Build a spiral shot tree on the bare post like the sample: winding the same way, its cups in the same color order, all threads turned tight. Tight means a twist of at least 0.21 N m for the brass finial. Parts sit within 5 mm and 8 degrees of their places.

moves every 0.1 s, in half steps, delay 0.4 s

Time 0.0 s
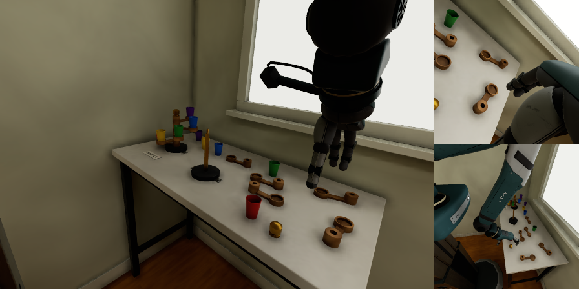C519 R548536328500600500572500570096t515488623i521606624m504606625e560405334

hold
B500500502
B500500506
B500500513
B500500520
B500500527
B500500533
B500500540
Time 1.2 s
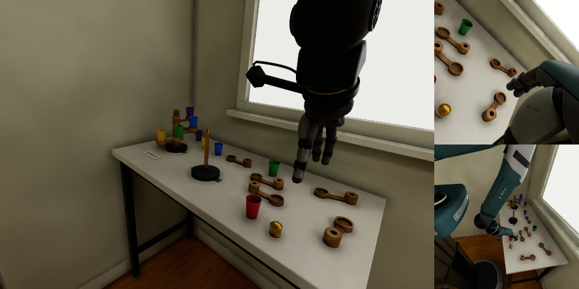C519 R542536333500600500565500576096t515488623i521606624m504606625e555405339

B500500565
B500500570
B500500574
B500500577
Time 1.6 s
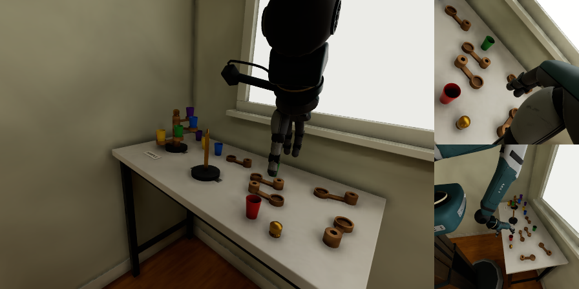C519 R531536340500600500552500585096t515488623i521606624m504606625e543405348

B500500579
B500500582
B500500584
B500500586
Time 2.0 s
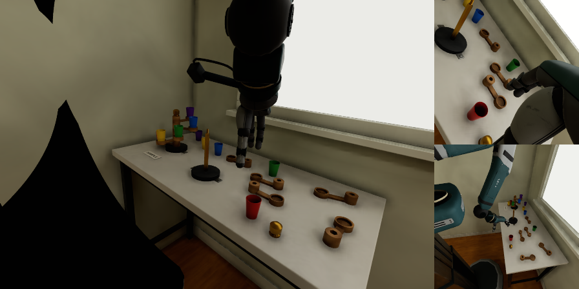C519 R515536347499600500533500594096t515488623i521606624m504606625e525405357

B500500587
B500500588
B500500588
B500500587
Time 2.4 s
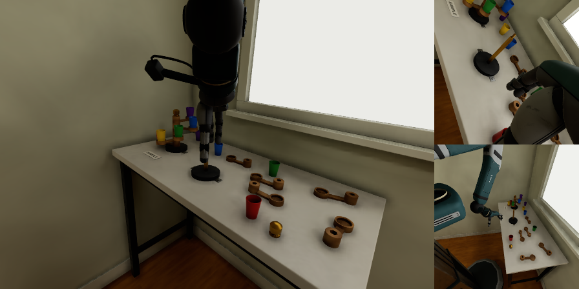C519 R495536350499600500510500600096t515488623i521606624m504606625e503405363

B500500585
B500500584
B500500582
B500500580
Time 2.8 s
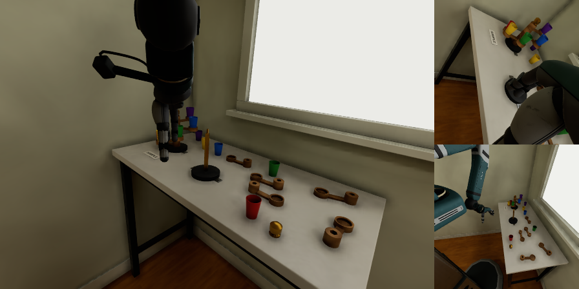C519 R473536348499600500484500599096t515488623i521606624m504606625e478405362

B500500576
B500500573
B500500568
B500500564
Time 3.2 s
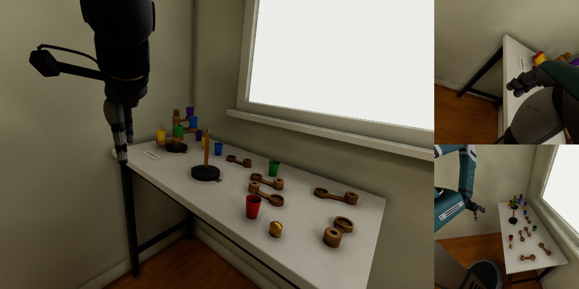C519 R453536341499600500460500592096t515488623i521606624m504606625e454405356

B500500559
B500500554
B500500549
B500500544
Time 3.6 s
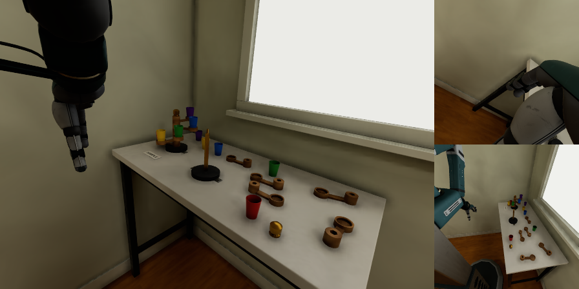C519 R438536332500600500442500581096t515488623i521606624m504606625e436405346

B500500538
B500500531
B500500524
B500500518
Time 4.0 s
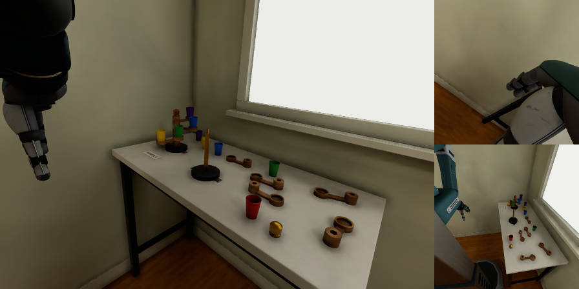C519 R429536323500600500430500571096t515488623i521606624m504606625e423405336

R501500502 B500500512
hold
B506500501
B517500500
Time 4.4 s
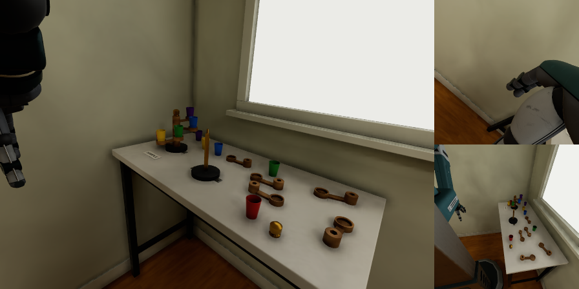C519 R424536317500600500424500565096t515488623i521606624m504606625e417405329

B530500500
B542500500
B552500500
B559500501
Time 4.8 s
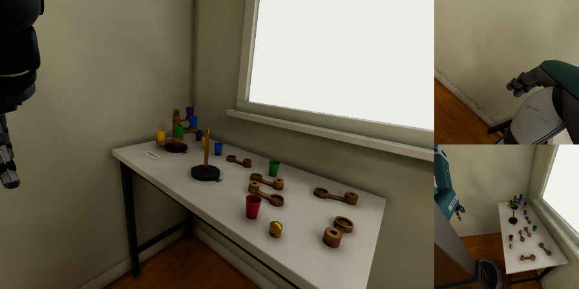C519 R423536317499600500423500564096t515488623i521606624m504606625e415405328

B564500501
B565500501
B564500501
B559500501
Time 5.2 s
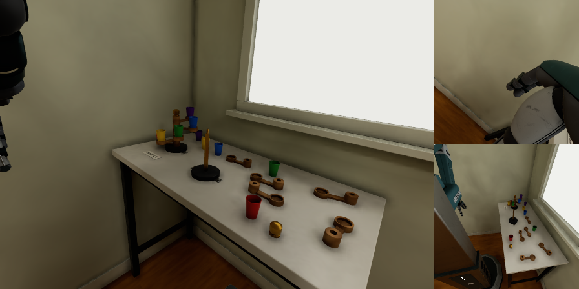C519 R408536329500600500423500564096t515488623i521606624m504606625e403405339

B552500501
B543500501
B531500501
B518500500
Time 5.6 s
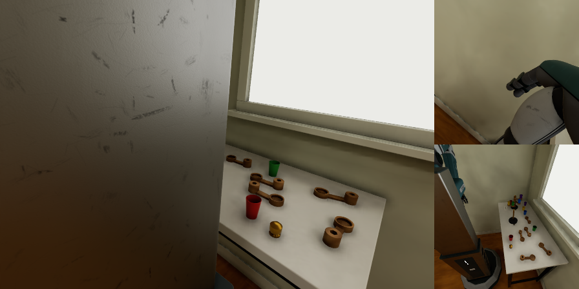C519 R387536347500600500423500563096t515488623i521606624m504606625e382405356

B506500498
B500500492
B499500482
B500500470
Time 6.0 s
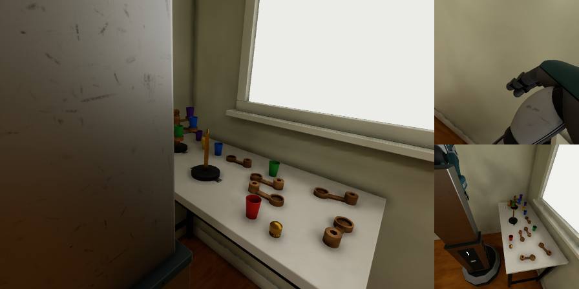C519 R373536357500600499422500563096t515488623i521606624m504606625e367405368

B500500459
R501500502 B500500450
B500500442
B500500435
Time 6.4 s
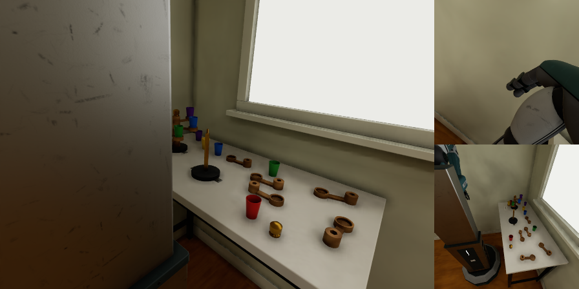C519 R375536359500600500425500566096t515488623i521606624m504606625e367405370

R500500503 B500500428
B500500424
B500500420
B500500419
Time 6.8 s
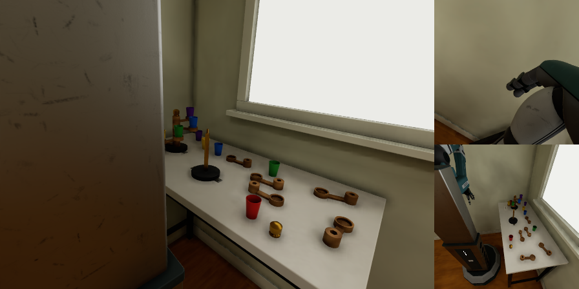C519 R384536369500600500436500576096t515488623i521606624m504606625e377405380

B500500419
B500500420
B500500423
B500500427
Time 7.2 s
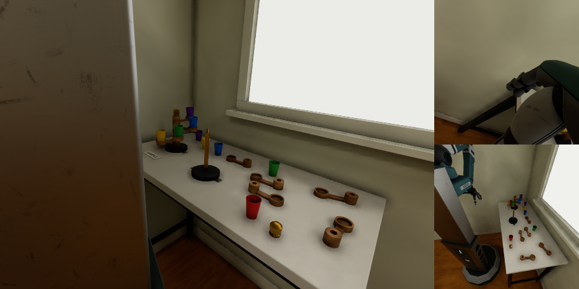C519 R400536380500600500455500589096t515488623i521606624m504606625e394405392

B500500433
B500500440
B500500449
B500500458
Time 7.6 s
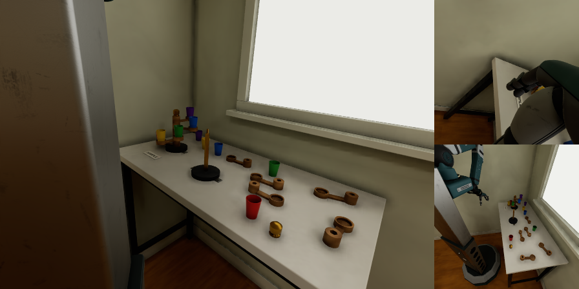C519 R417536388500600500476500597096t515488623i521606624m504606625e416405401

B500500468
R499500498 B500500478
B500500490
hold
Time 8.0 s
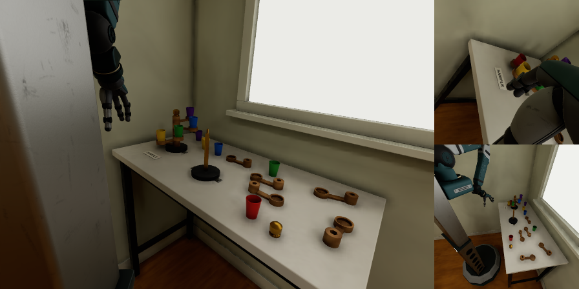C519 R431536391500600500493500600096t515488623i521606624m504606625e433405404

hold
R522490518502508499500t500508501i500493501m500492500 B500500500
R547478540503518500500t500512501i500488501m500488500
R566468557503524500500t500513501i500486501m500488500
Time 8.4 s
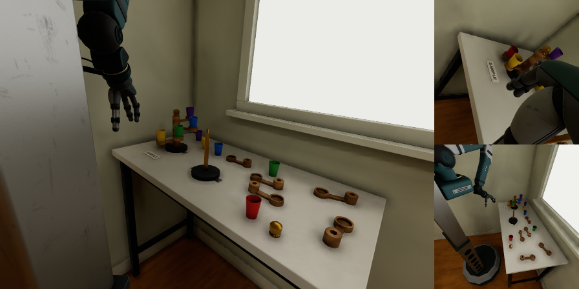C519 R436536391500600500499500600096t515488623i521606624m504606625e439405405

R575462563504524499500t500512500i500489500m500488500
R578456566504524499500t500504500i500498500m500498500
R578454566504522499500t501518500i500490500m500494500
R579452565506518498500t500505500i500498500m500498500
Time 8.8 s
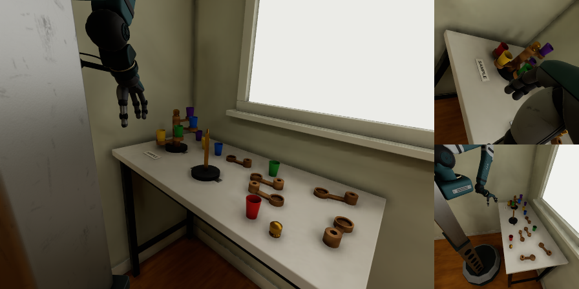C519 R442533397500600501507499600084t515497624i521596626m504597625e444401403

R578452563505516496500t501519499i500488500m500492500
R577450564503516498500t499495500i500501500m500497500
R577450564504514499500
R578450563506514498500
